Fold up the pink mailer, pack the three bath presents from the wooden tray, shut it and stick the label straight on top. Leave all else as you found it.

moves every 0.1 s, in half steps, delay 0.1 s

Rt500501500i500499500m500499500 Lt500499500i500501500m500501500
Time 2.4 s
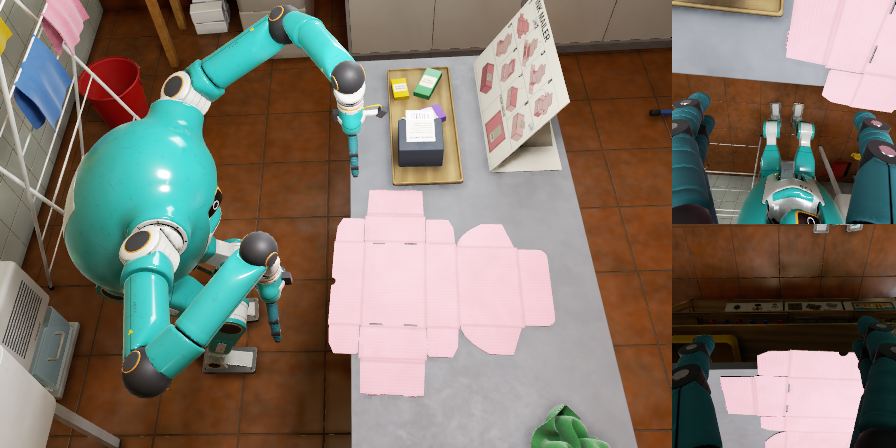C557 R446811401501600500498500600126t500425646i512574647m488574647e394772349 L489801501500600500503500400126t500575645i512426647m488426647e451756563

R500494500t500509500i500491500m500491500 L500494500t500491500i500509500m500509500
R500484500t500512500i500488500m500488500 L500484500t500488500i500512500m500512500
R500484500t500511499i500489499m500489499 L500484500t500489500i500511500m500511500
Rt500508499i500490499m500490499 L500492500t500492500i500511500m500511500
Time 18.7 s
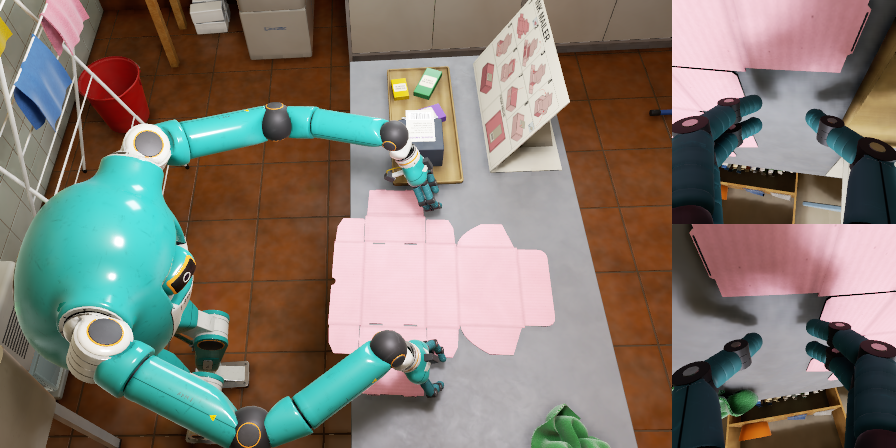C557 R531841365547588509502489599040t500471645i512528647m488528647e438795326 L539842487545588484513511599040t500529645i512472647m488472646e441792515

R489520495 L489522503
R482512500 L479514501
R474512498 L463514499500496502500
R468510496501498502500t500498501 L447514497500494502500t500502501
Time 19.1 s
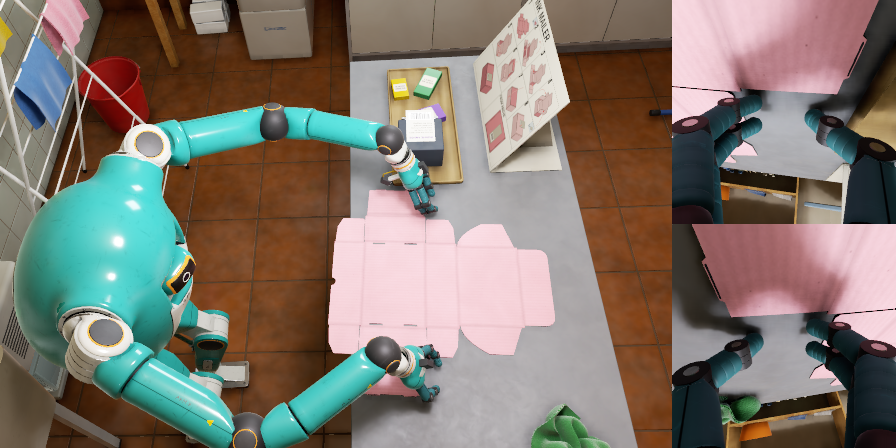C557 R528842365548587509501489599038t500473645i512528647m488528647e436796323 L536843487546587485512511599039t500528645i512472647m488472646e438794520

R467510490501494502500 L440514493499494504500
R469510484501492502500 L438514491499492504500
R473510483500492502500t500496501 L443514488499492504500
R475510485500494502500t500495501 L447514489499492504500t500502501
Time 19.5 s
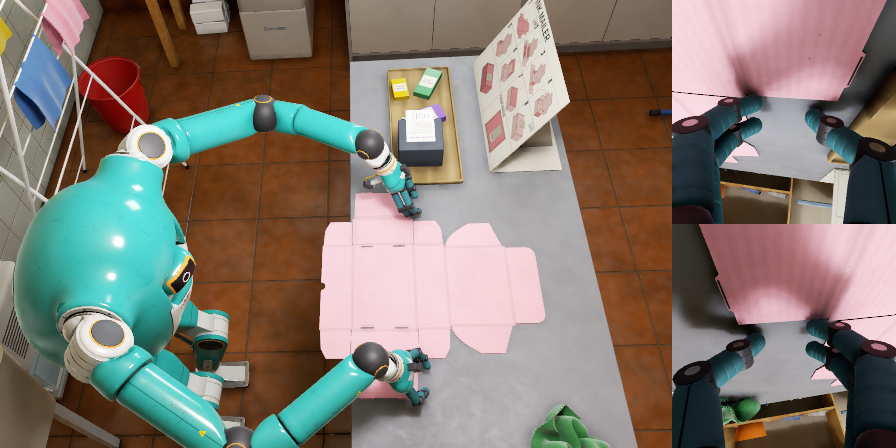C557 R522842363548587511496489599037t500474645i512528647m488528647e431797317 L524843486548587487508511599039t500528645i512472647m488472646e431796529

R477510486501494504500t500494501 L450514487499492504500t500502501i500499500
R479510485501494504500t500494501 L450514487499494504500
R483510487501494502500t500493502 L459514490499496504500t500502501
R488506491 L469512492497496505500t500502501
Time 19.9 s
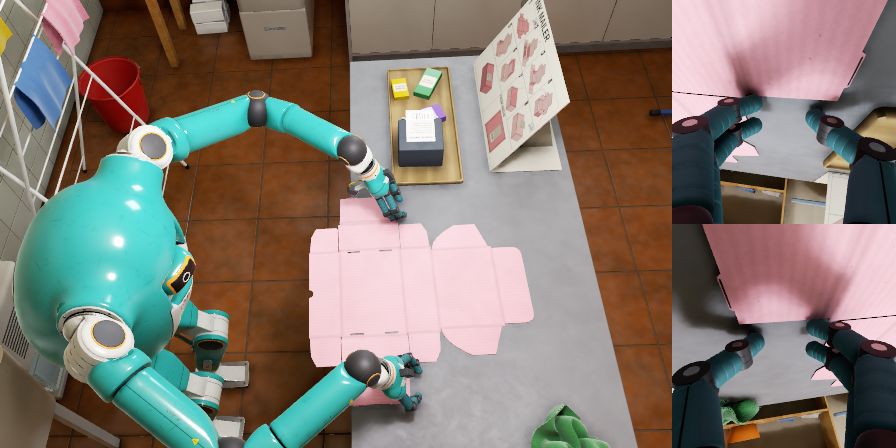C557 R518842360547587514491489599038t500473645i512528647m488528647e428797313 L515843483548587489504510599040t500529645i512472647m488472646e427797533

R498488493t500493502 L485502494
R507468496503504503500 L497490497499498504500t500502501e503486503
R518456500522528501500t500498500 L504478499
R524458504543554502500t500503499 L502468499t500500499
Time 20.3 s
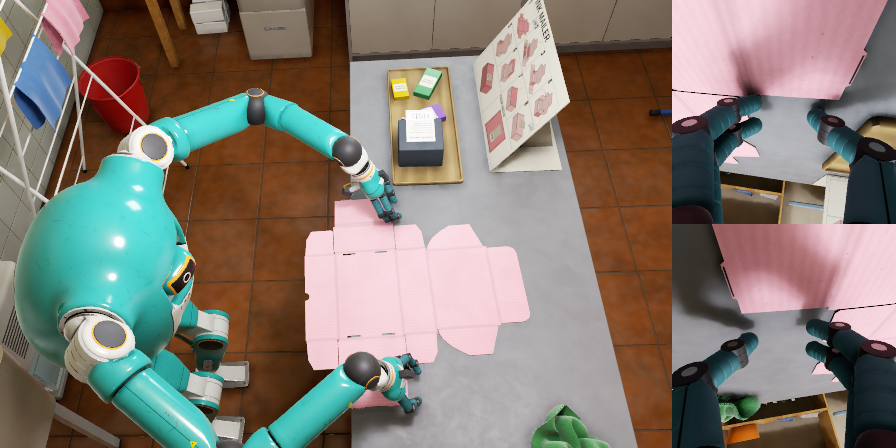C557 R520836360548586517505478597044t500467646i512528647m488528647e429795312 L514840482547588489502511599042t500531646i512472647m488472646e427795534

R524470504557568504500t500504499 L485474484501502504500t500499499
R524476504561570505500 L469478468504506509500t500498499
R524480504564568508500 L461482459505508512500t500499500
R526482504566566510500 L459486459505508512500
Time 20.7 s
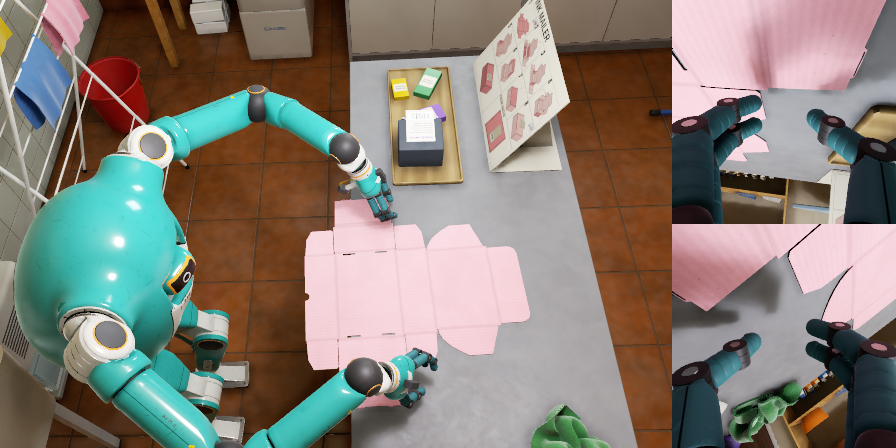C557 R525831361556579527545445570041t500470646i512528647m488528647e427801313 L508835477542590490505509599040t500529645i512472647m488472646e429793533

R526486504569564513500 L458490461505506512500
R525488506570562515500 L458492461505506512500
R524488504570560517500 L459496459505508514500
R524490504571558520500 L457498456505508514500
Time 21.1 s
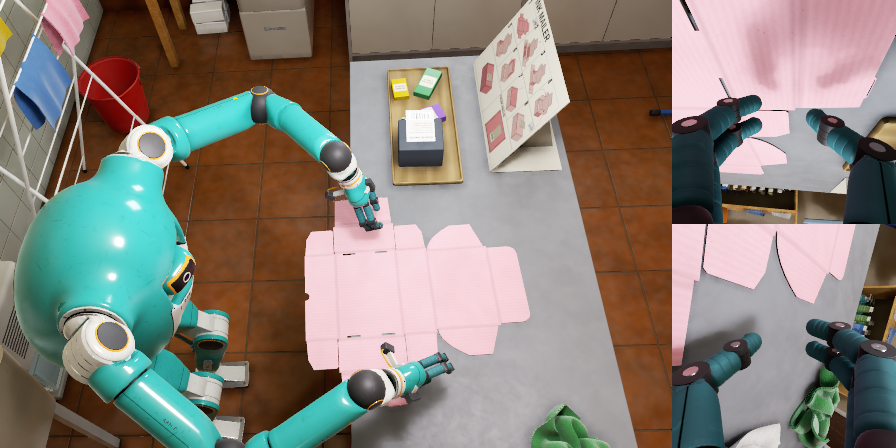C557 R530828362563568537570430509040t500470646i512528647m488528647e426808316 L499833468534594491509506599040t500529646i512472647m488472646e432792530

R526494504575554521500e493532519 L457500458505508512500
R526496504575550523500 L459502459505508512500
R524496504576548525500 L459504459505508512500
R526498504578546528500 L457506458503508513500
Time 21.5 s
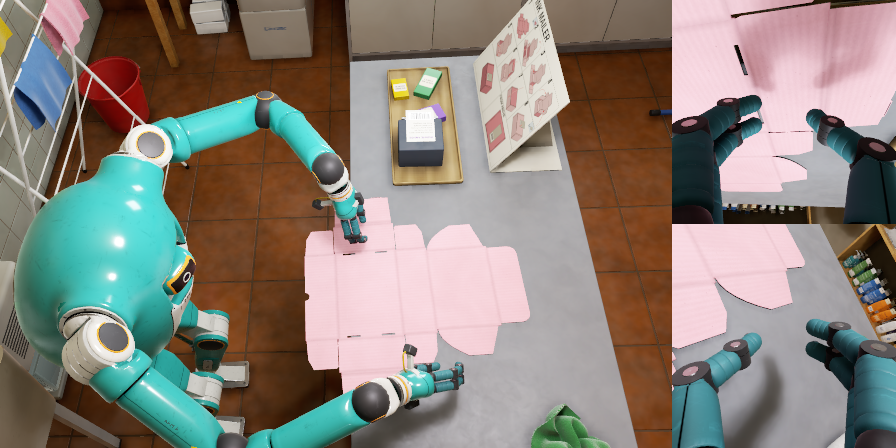C557 R536826364570555546571455446040t500470646i512528647m488528647e425815321 L489834459525597493515503599040t500529646i512472647m488472646e435792525

R526498504579542530500 L457506458503508513500
R526498504581538530500 L457508458503508511500
R524498502579534532500 L458508461505508512500
R526500504580532534500 L459508459505508514500
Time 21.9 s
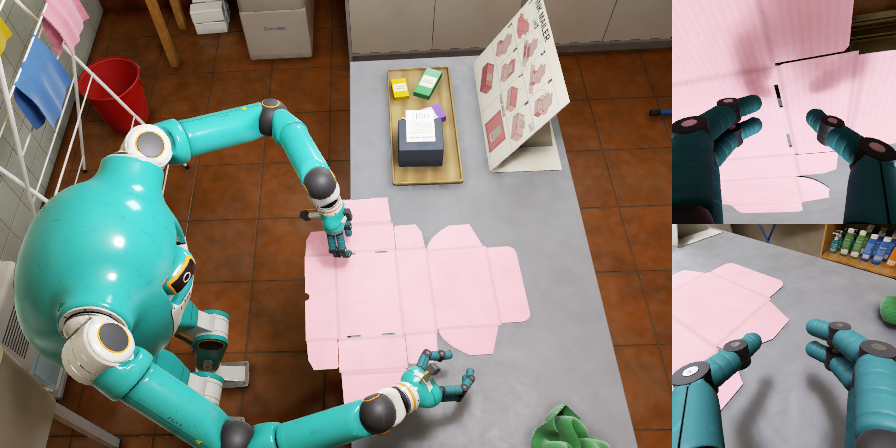C557 R541825365574541554554512417040t500470646i512528647m488528647e426820329 L480835451516599495520502598040t500529646i512472647m488472646e439794519

R526498504582528537500 L459506457503508513500
R526498504582524537500 L459508459503508511500e517494473
R526494504582522537500 L457506458503508511500e518482476
R526496504581518539500 L459504459501508513500e517490471
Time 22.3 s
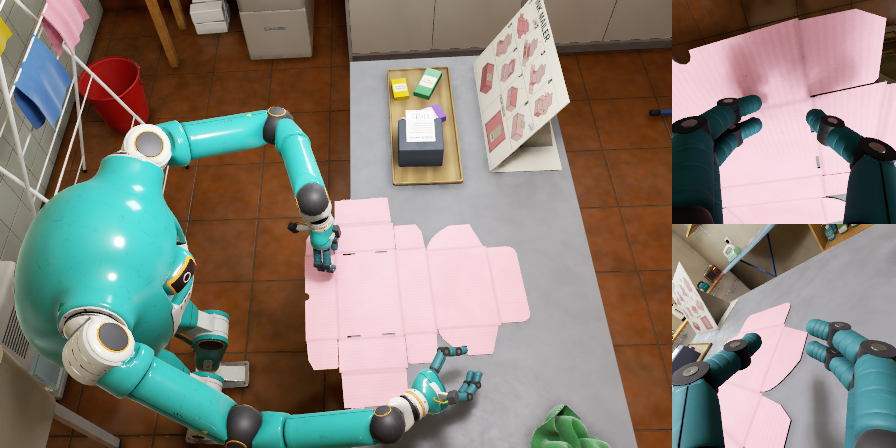C557 R547824366576525560528571435040t500470646i512528647m488528647e429821338 L470837442508600497526501597040t500529646i512472647m488472646e442792513

R526496504583514541500 L459504459501508513500e516494469
R525496506577510540500 L460504463503506511500e515482471
R516494504548506524500 L475500475502504507500e511480480
R506498501517502508500 L492500492
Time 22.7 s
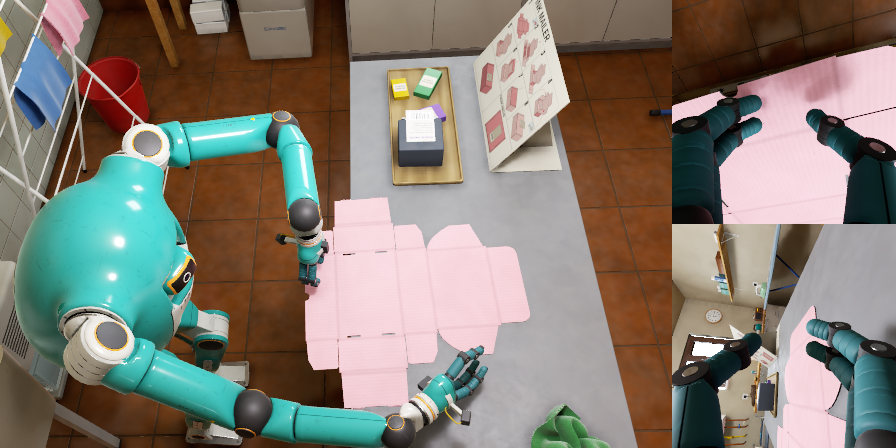C557 R552822367576512564503598479040t500470646i512528647m488528647e433817343 L463837434500600499531501595040t500529646i512472647m488472646e445789507

hold
hold
hold
hold
R500502502t500492500i500508500m500508500 L500516502
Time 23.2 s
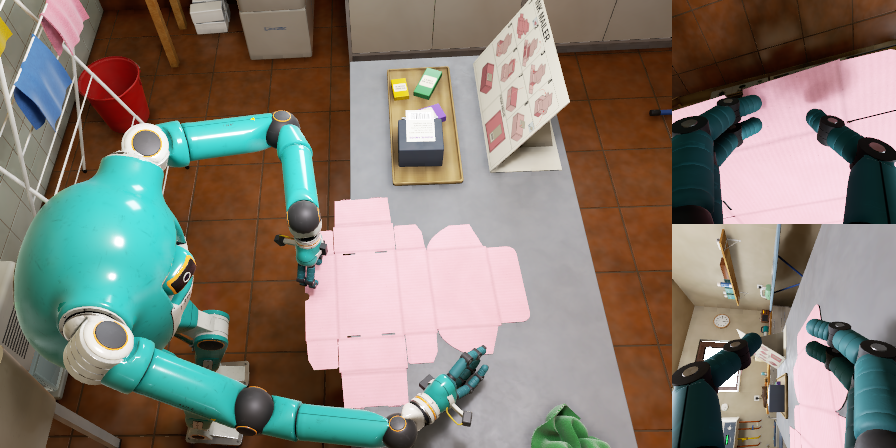C557 R552823367576512564502598480040t500470646i512528647m488528647e433817343 L462837434500600498531502595040t500529646i512472647m488472646e445790507

R499504504t500490500i500510500m500510500 L497530503
R498504508t500492500 L497534503497500495500
R500502508 L499526504492500490500
R500504506 L500522502491500485500
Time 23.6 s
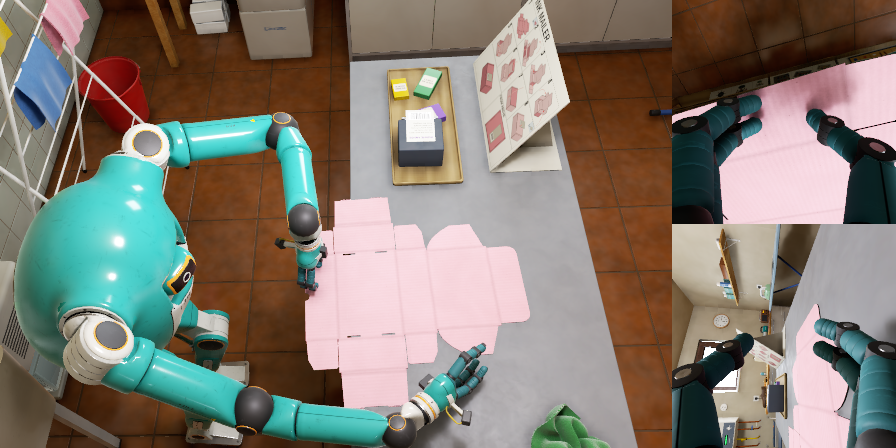C557 R551824368576512564502598480058t500462646i512537647m488537647e433817344 L462843435502600497531502595040t500529646i512472647m488472646e444793509

R499504506 L500520502490498483500
R499504506 L500520502490498483500
R500504508 L500518500490498483500
L500512500
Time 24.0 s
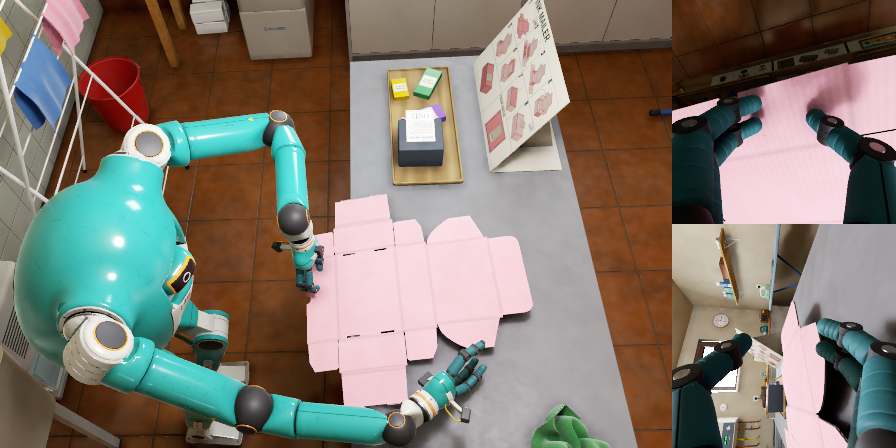C557 R551824370576512564502598480059t500461646i512538647m488538647e433818345 L462847435514598490530506595040t500529645i512472647m488472646e440796515

hold
hold
R502508517501502502500 Lt500505500i500496500m500496500
R502516535501500504500 Lt500515500i500487500m500487500
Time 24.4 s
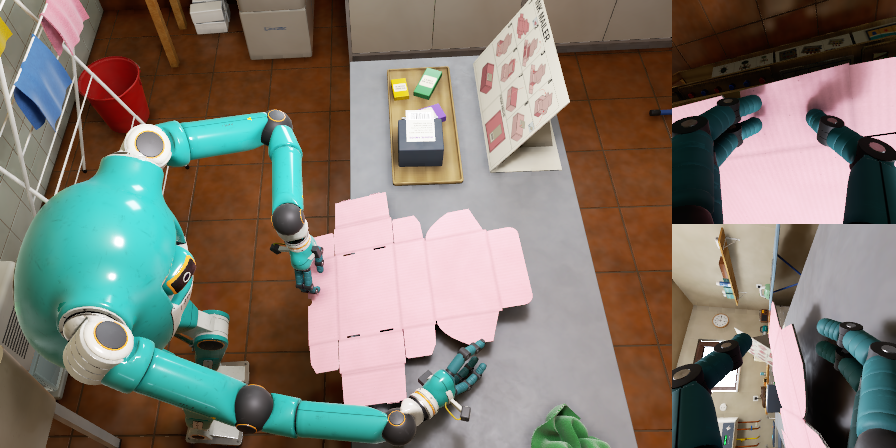C557 R552825370576512564502598480059t500461646i512538647m488538647e433818346 L462848435517598488530506595040t500529645i512472647m488472646e440797515

R501514546 Lt500526499i500480500m500480500
R500504543 Lt500534497i500475500m500475500
R497500545 Lt500537495i500476500m500477500
R498498541 Lt500529494m500484500
